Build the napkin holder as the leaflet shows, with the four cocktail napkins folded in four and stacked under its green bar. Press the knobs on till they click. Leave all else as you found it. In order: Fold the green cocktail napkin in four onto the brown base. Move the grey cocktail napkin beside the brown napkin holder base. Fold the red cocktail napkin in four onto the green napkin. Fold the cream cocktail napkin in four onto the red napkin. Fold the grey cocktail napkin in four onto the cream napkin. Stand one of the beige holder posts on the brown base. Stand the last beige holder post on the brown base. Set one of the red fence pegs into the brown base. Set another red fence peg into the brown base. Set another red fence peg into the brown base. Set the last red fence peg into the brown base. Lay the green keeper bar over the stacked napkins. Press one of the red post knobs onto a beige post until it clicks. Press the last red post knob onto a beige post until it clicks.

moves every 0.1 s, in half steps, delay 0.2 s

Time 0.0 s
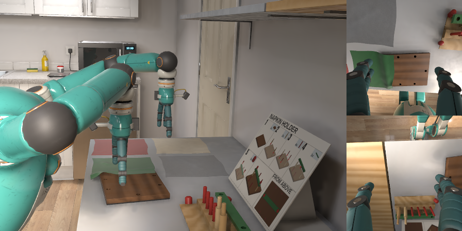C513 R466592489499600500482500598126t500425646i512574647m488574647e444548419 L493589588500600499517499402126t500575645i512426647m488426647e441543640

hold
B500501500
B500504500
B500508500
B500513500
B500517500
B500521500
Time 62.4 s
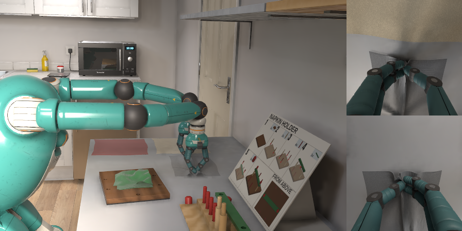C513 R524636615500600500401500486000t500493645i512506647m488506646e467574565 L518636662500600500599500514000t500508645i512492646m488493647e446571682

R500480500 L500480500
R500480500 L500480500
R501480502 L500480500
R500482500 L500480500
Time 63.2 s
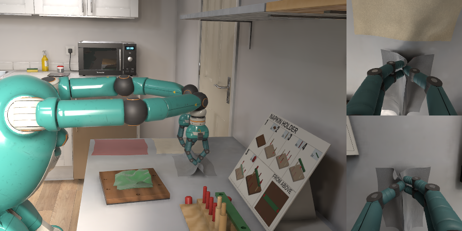C513 R524628615500600500401500486000t500493645i512506647m488506646e467571566 L518628662500600500599500514000t500507645i512492646m488494647e446567682

R502484501 L502482501
R504466501 L504466501
R504458501 L506458500
R504460501 L504460501
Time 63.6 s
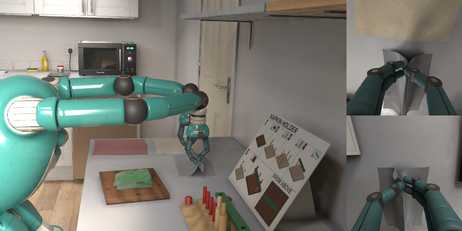C513 R524625615500600500401500486000t500493645i512506647m488506646e467569567 L519624662500600500599500514000t500507645i512492646m488494647e446566681

R505460503 L506460500
R505458503 L504460501
R506460500 L504460501
R506462500 L506462500502500499500
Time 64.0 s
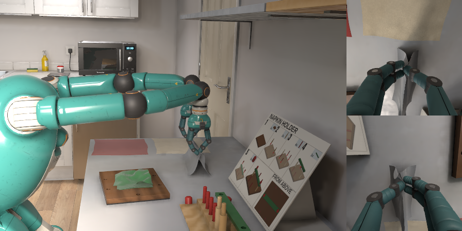C513 R525617615500600500401500486000t500493645i512506647m488506646e466566569 L520617662500600500599500514000t500507645i512492646m488494647e446563677

R502478501 L504476499
hold
hold
L501502502
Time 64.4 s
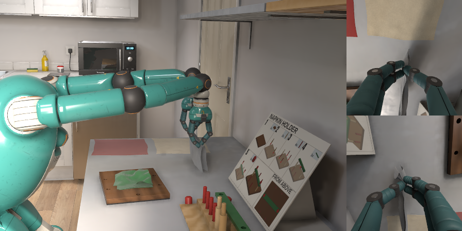C513 R526611615500600500401500486000t500493645i512506647m488506646e465562573 L520610662500600500599500514000t500507645i512492646m488494647e446561667

hold
hold
hold
hold
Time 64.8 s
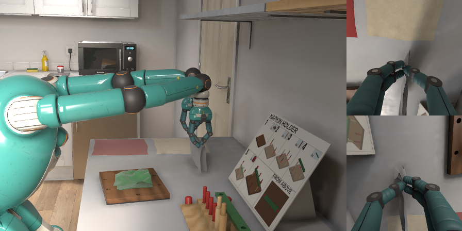C513 R526611615500600500401500486000t500493645i512506647m488506646e465562573 L520610662500600500599500514000t500507645i512492646m488494647e446561667

hold
hold
hold
hold
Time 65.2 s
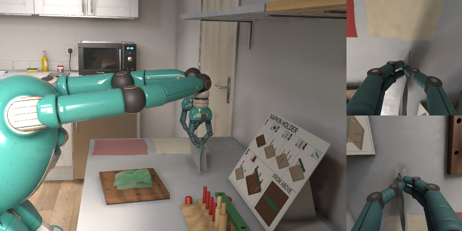C513 R526611615500600500401500486000t500493645i512506647m488506646e465563573 L520610662500600500599500514000t500507645i512492646m488494647e446561667

hold
hold
hold
hold
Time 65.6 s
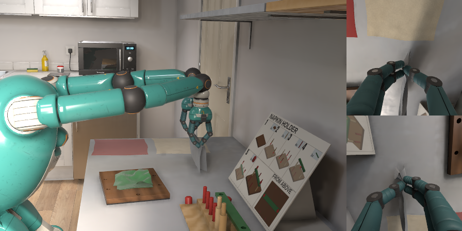C513 R526611615500600500401500486000t500493645i512506647m488506646e465563573 L520610662500600500599500514000t500507645i512492646m488494647e446561667

hold
hold
hold
hold
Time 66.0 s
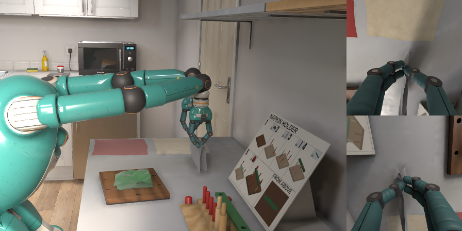C513 R526611615500600500401500486000t500493645i512506647m488506646e465563573 L520610662500600500599500514000t500507645i512492646m488494647e446561667

Le501496516
R496504499501500496500 L498506501501500498500
R487508498500500494500 L489510499500500494500
R482512497502500493500e508496441 L481514499500500492500
R480512497502500491500e504498443 L476514497500500492500
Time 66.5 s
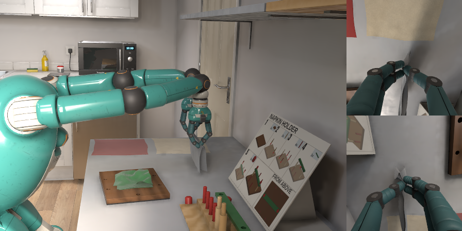C513 R525612615502600500401502486000t500493645i512506647m488506646e466563570 L520611662501600501599498514000t500507645i512492646m488494647e446561672

R480514496502500491500 L477514494500500492500
R480514496502500491500 L480514496500500492500
R478514496502500491500 L478516496502500491500
R476514497502500491500 L476516497502500491500
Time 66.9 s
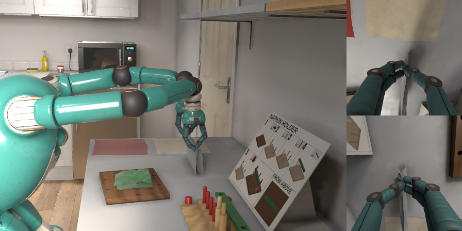C513 R521615614508600501401509486000t500493645i512506647m488506646e467563559 L515614662508600501599492515000t500507645i512492646m488494647e443557690

R476514497503500491500 L476514497501502489500
R476514497503500491500 L478516496501502489500
R476516497502500491500 L476516497502500491500
R478516496501500489500 L476516497502500491500
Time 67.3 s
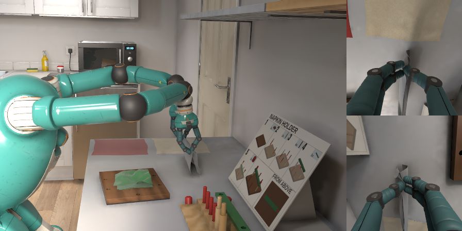C513 R516618614517599503402517486000t500493645i512506647m488506646e467564548 L510617661517598503598483514000t500507645i512492646m488494647e439556701

R478516496501500489500 L476516497501500489500e487492525
R476516497502500491500e496498474 L476516497501500489500e488490522
R476516497502500491500 L478516496502500491500
R479514498502500491500 L478516496502500491500
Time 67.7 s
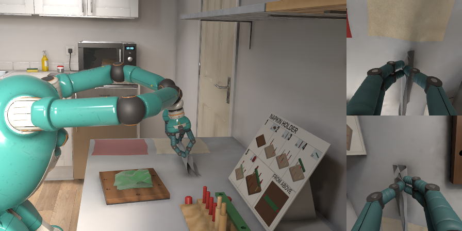C513 R511621613523597503404524486000t500494645i512506647m488506646e466565543 L506620660524597504596476514000t500507645i512492646m488494647e437555706

R478520496502500491500 L479518498500500492500
R478520496502500491500 L479518498500500492500
R478518496502500491500 L479520498502500491500
R480518497502500491500 L480520496502500491500
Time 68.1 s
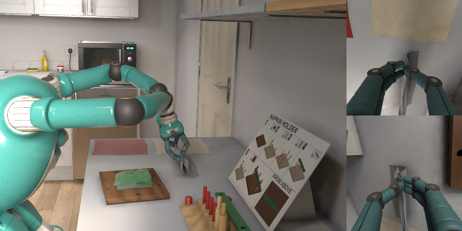C513 R506625612531595504406531487000t500494645i512506647m488506646e466566538 L501624660531595505594469514000t500507645i512492646m488494647e434555711

R480520497502500491500 L480518496502500491500
R480518497502500491500 L479518498502500491500
R479516498502498493500 L479518498502500493500
R480516497501498496500 L480518496501500496500
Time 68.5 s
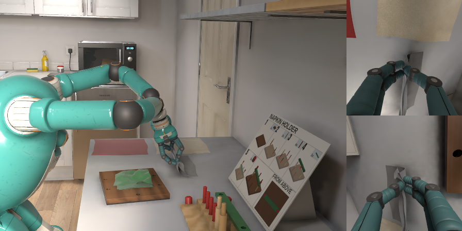C513 R502629612538593505408538487000t500494645i512506647m488506646e465568535 L496628659538592506591462513000t500507645i512492646m488494647e432555714

R480518496501500496500 L482516495
R480518497 L482516497499500498500
R482516497499500498500 L481516499501500496500
R482516497499500498500 L480518497
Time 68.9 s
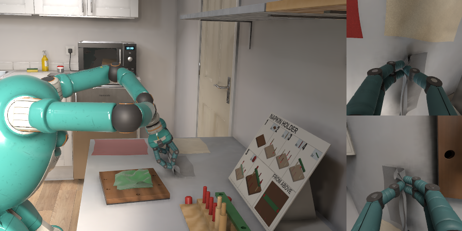C513 R498633611541591506410541487000t500494645i512506647m488506646e465570533 L492632658540591506590459513000t500507645i512492646m488494647e432557715

R487512498 L487512498
hold
hold
hold
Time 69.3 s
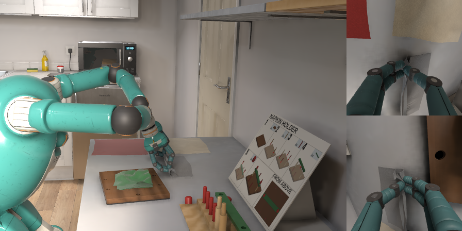C513 R495635611542591506410542487000t500494645i512506647m488506646e465571533 L489634658542591506590458513000t500507645i512492646m488494647e432558716

hold
Rt500507496i500495497m500495497 Lt500493496i500505497m500506496
Rt500492500i500509500m500509500 Lt500508500i500492500m500492499
Rt500478501i500522500m500522501 Lt500521501i500480501m500479500
Rt500475501i500524500m500524501 Lt500525502i500478501m500476501
Lt500517500
Rt500492500i500510500
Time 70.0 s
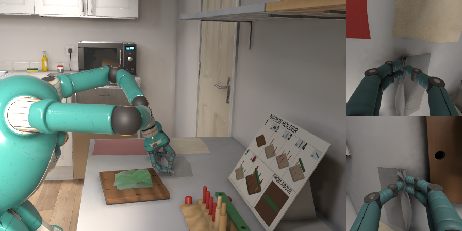C513 R495635611541591506410542487021t500480645i512518647m488518647e465571533 L489634658541591506590458513022t500520646i512481647m488482647e432558716

R496502499500500500500i500510501m500505500
R496502499i500509501 Lt500501500
Ri500509501
R498500499i500509501m500501500 L500498500
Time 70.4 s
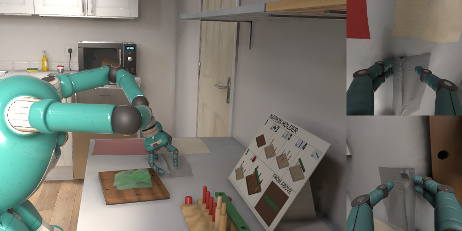C513 R495635611542591506410542487043t500468645i512527646m488530647e465571533 L490634658541591506590458513045t500532645i512470647m488469647e432558716

R498500499499500502500i500509501 L498496501501500502500
R496498499
R496498499499500504500m500499500 L500496500499500502500
R496496499i500505500 L498496501499500504500
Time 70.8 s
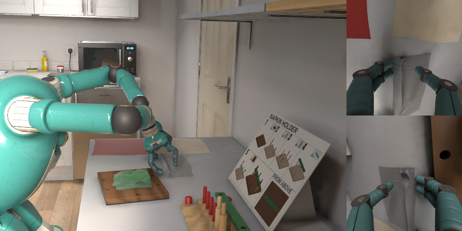C513 R495635611541591506410541487046t500468645i512532647m488532647e465570533 L489634658541591507590459513046t500532645i512469647m488469647e432557716

R496494499500500506500 L498494499498500507500e501492496
R496492499498500509500i500503500e500494500 L498492499498500509500e501488496
R496492499499500511500e500490500 L496490499498500509500
R494490500498500513500i500497500 L492490500500500513500
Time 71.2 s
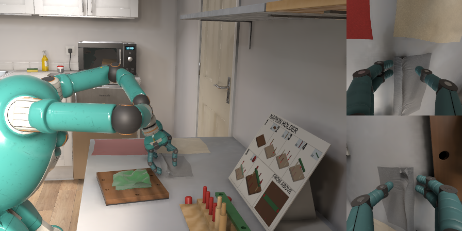C513 R494633611537593505408538487048t500468645i512535647m488531647e465569533 L489633658537593505592462513046t500532645i512469647m488469647e432556715

R492478500498500515500i500495500 L491480498498500515500
R489474499497500518500 L491474497497500518500
R491468497497500518500 L491468498496500520500
R491462498496500520500 L491462498496500522500
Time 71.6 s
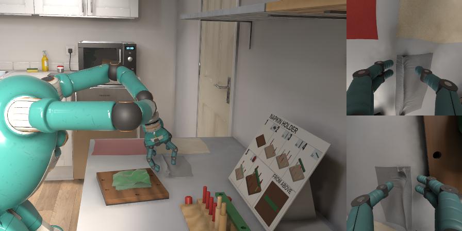C513 R492630610528596504405528486047t500468646i512533647m488531647e465567534 L487630658528596505595472513046t500532645i512469647m488469647e432554714

R491454498497500524500 L491452498496500522500
R493446498497500524500 L493444498496500522500
R496446499496500522500 L493446498498500521500
R496452499497500520500 L495452497497500520500
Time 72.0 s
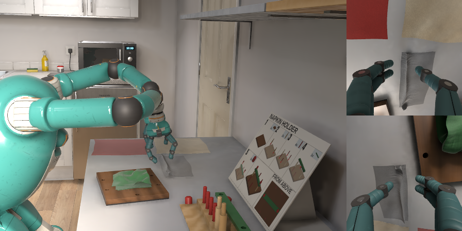C513 R490621610512599502402512486046t500468646i512531647m488531647e465563536 L485621657512599502598488514046t500532645i512469647m488469647e432551713

R498466501498500513500 L499468498498500513500
L500486500
hold
hold
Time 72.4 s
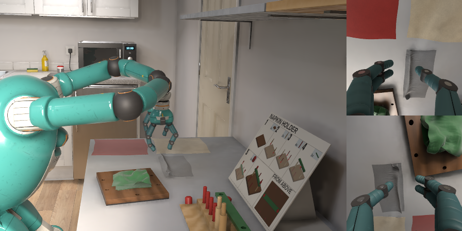C513 R489613610500600500401500486046t500468646i512531647m488531647e465561539 L484612657501600500599499514046t500532645i512469647m488469647e433549711

R488502474500496500500t500502500i500497500m500498500
R478504446500492500500t500505500i500494500m500495500e485492444
R474504435500492500500t500505500m500495500
R472502435500490500500t500504499i500496499m500496499
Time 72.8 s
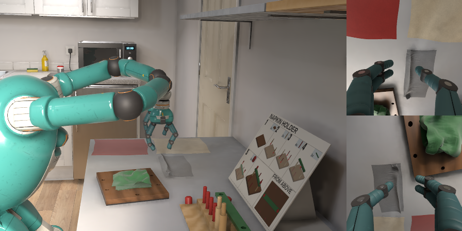C513 R487613606500600500401500483044t500469646i512530647m488530647e463560533 L484612657500600500599500514046t500532645i512469647m488469647e433549710

R473504437500490500500t500514496i500488497m500489497
R473502437500490500500t500501500i500499500m500499500
R473502437500490500500
R473504437498490501500
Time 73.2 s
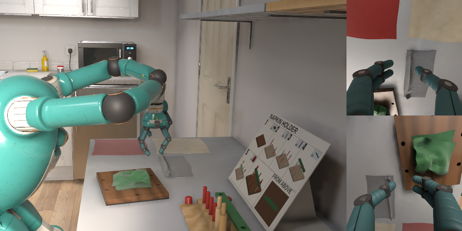C513 R482614592500600500403501477025t500479644i512521646m488521645e458559519 L483612657500600500599500514046t500532645i512469647m488469647e433549710

R474504439499490502500
R474504439499492502500i500501500
R474506441500492500500
R478510446500490500500e459492454
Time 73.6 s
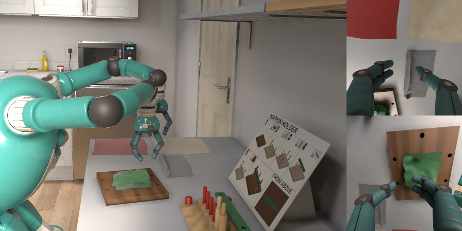C513 R476614581500600500405500470033t500474645i512524647m488524646e452559510 L483612657500600500599500514046t500532645i512469647m488469647e433549710

R484516455e464492463
R489524464
R491530471
R494530479
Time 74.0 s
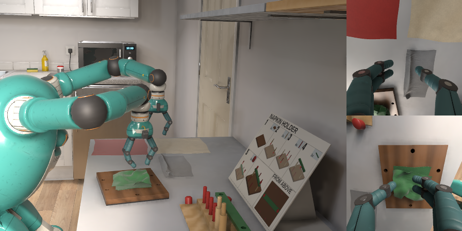C513 R472616569500600500406500465033t500474645i512525647m488525646e443558499 L483612657500600500599500514046t500532645i512469647m488469647e432549710

R496532487
R500530492
R499530496
R500526500
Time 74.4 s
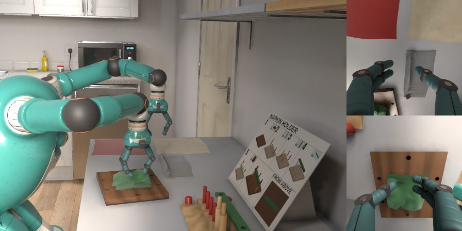C513 R470624564500600500406500465033t500474645i512525647m488525646e440560495 L483612657500600500599500514046t500532645i512469647m488469647e433549710

R500516500
hold
hold
hold
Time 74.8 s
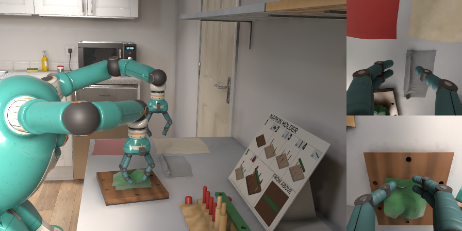C513 R470628564500600500406500465033t500474645i512525647m488525646e440561495 L483612657500600500599500514046t500532645i512469647m488469647e433549710

R500506500500498500500
R499514498500496500500
R499518498500496500500
R499518498500496500500
R499512498
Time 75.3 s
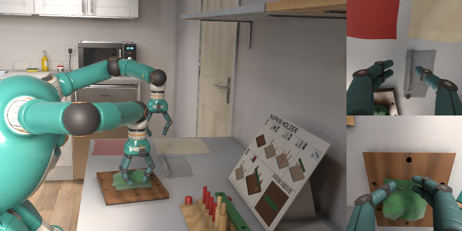C513 R470630564500600500407500464033t500474645i512525647m488525646e440562495 L483612657500600500599500514046t500532645i512469647m488469647e433549710

R500508500
R500506500
R500506500
hold
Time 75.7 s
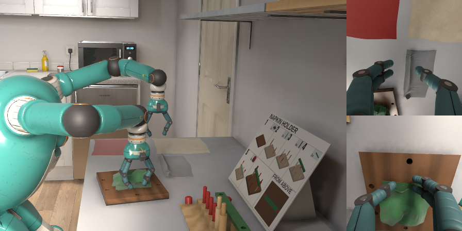C513 R470633563500600500408500462033t500474645i512525647m488525646e440563495 L483612657500600500599500514046t500532645i512469647m488469647e433549710

hold
R498502499t500495500i500504500m500505500
R495502497t500487500i500513500m500515500
R493502498t500487500i500513500m500519500
R493502498m500519500
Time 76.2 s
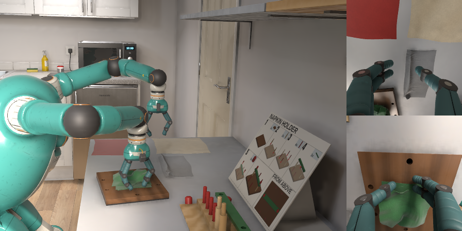C513 R470633563500600500408500462035t500473645i512526647m488525646e440563495 L483612657500600500599500514046t500532645i512469647m488469647e433549710

R493502496m500515500
R494502495
R495502497i500501500
R493502498m500503500
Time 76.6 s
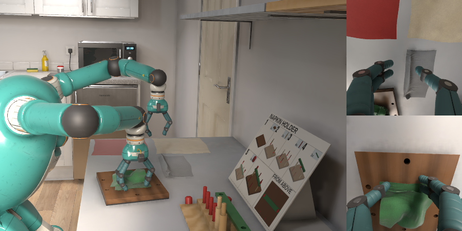C513 R468633563500600500407500462063t500461645i512538647m488544646e439563494 L483612657500600500599500514046t500532645i512469647m488469647e433549710

R493502498m500501501
R493500498m500500501
Rm500499501
Rm500499501
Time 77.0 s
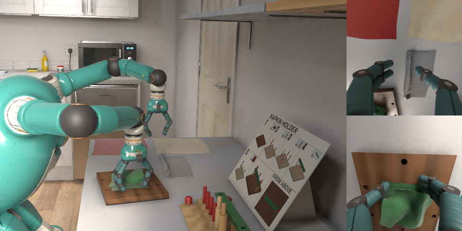C513 R467633562500600500407500462064t500460645i512538647m488545646e439563494 L483612657500600500599500514046t500532645i512469647m488469647e433549710

R500502500m500498501
Rm500497501
Rt500504500i500496500m500497500
R502494499t500505500i500495500m500488500
R502484499t500505500i500495500
R498478501t500505500i500495500m500495500
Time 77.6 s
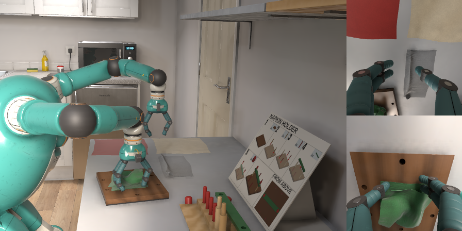C513 R467633562499600500408499462060t500462645i512537647m488542647e438562494 L483612657500600500599500514046t500532645i512469647m488469647e433549710

R490478503t500501500i500499500m500499500
R482482503497502505500t500515497i500488498m500489498
R474486504497504509500t500501500i500499500m500498500
R466488504495504512500
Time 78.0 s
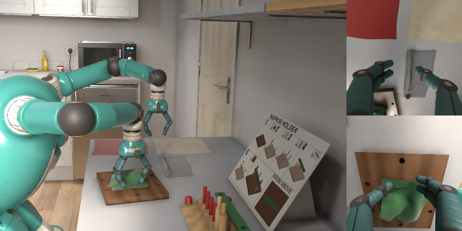C513 R466629562500600500408500462049t500467645i512533647m488533647e437561493 L483612657500600500599500514046t500532645i512469647m488469647e433549710

R460490506495504512500
R460490506496504514500
R460490506496504514500e506492507
R460490506495506512500e506492507
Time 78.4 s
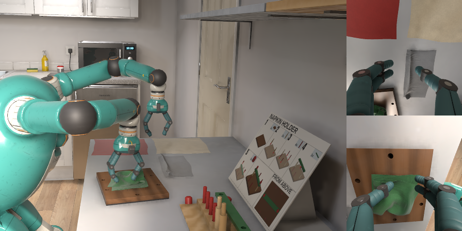C513 R459626563492600497407492465045t500469645i512531647m488531647e438560494 L483612657500600500599500514046t500532645i512469647m488469647e433549710

R457490504495506512500e504494505
R457490504496504514500
R464490504495504512500
R478494504498502507500
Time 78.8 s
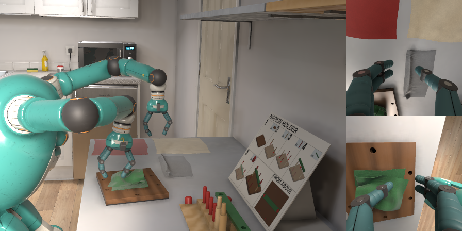C513 R449624564483598494407482469046t500468645i512531647m488531647e439559495 L484612657500600500599500514046t500532645i512469647m488469647e433549710

R492498500
hold
hold
R491508498
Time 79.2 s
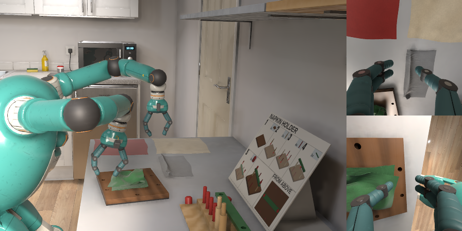C513 R444623565477597493407476470046t500468645i512531647m488531647e440559496 L483612657500600500599500514046t500532645i512469647m488469647e433549710

R484516496
R482520495
R480520496
R480520497
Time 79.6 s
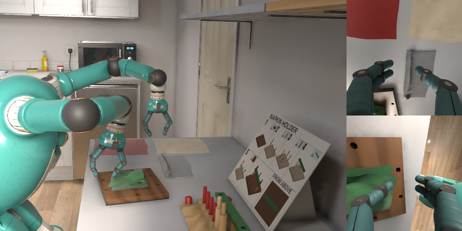C513 R442625564477597493407476471046t500468645i512531647m488531647e439560495 L483612657500600500599500514046t500532645i512469647m488469647e433549710

R482518497
R489514497
R498512499
R500510500
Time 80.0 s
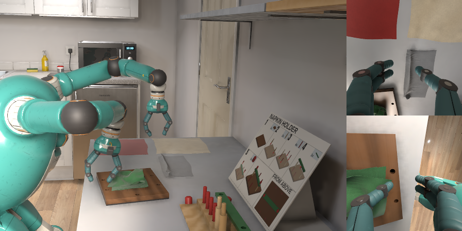C513 R438629563477597493407476471046t500468645i512531647m488531647e439561494 L483612657500600500599500514046t500532645i512469647m488469647e433549710

R500510500
hold
hold
hold
